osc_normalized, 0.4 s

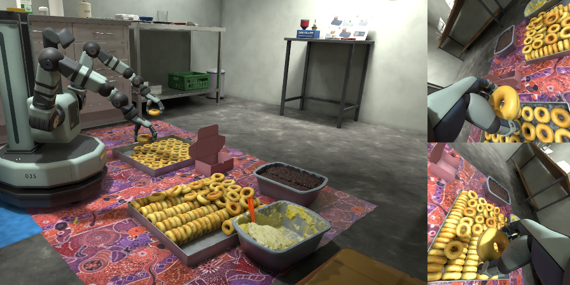R 507 -259 377, 0 0 -100, 100 8 0, 61, tips 13 2 105, 18 76 106, 3 76 105, -10 72 102. L 505 256 376, 0 0 -100, -100 9 0, 60, tips 12 -3 104, 18 -76 105, 3 -76 105, -11 -70 102. Base. Camera 683 -1670 834, 9 95 -31, 100 -8 4

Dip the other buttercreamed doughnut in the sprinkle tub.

[-0.003, -0.005, 0.000, 0.004, 0.001, 0.000, -0.42, 0.000, 0.000, 0.000, 0.000, 0.000, 0.000, 0.000, 0.000, 0.000, 0.000, 0.000, 0.000, -0.003, -0.006, 0.007, 0.004, 0.001, 0.000, -0.42, 0.000, 0.000, 0.000, 0.000, 0.000, 0.000, 0.000, 0.000, 0.000, 0.000, 0.000, 0.000, 0.007, 0.240, -0.052]
